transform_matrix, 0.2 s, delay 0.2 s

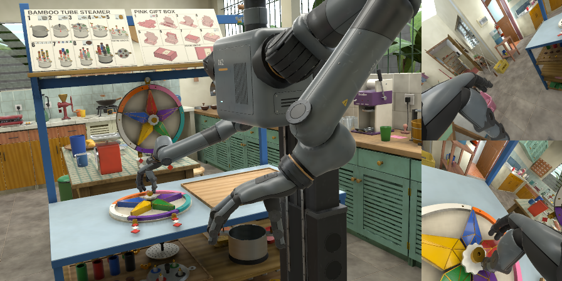R 247 -652 894, 0 0 -100, 51 -86 0, 49, tips 15 14 123, 27 80 124, 6 80 124, -13 40 67. L 300 367 1083, 18 -10 -98, -86 47 -20, 96, tips 17 13 122, 29 -106 123, 6 -107 125, -18 -107 121. Base. Camera 601 954 1381, -38 -91 -18, -92 39 -7
right matrix: 0.862 0.507 0.002 0.247 0.507 -0.862 -0.001 -0.652 0.001 0.002 -1.000 0.894; gripper: 0.049; thumb: 0.015 0.014 0.123; index: 0.027 0.080 0.124; middle: 0.006 0.080 0.124; ring: -0.013 0.040 0.067
left matrix: -0.481 -0.859 0.176 0.300 -0.877 0.471 -0.098 0.367 0.001 -0.202 -0.979 1.083; gripper: 0.096; thumb: 0.017 0.013 0.122; index: 0.029 -0.106 0.123; middle: 0.006 -0.107 0.125; ring: -0.018 -0.107 0.121
base: 0.000 0.000 0.000

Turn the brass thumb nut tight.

right matrix: 0.862 0.507 0.002 0.259 0.507 -0.862 -0.001 -0.632 0.002 0.001 -1.000 0.894; gripper: 0.053; thumb: 0.017 0.011 0.124; index: 0.026 0.080 0.124
left matrix: -0.481 -0.859 0.176 0.300 -0.877 0.471 -0.098 0.368 0.001 -0.202 -0.979 1.083
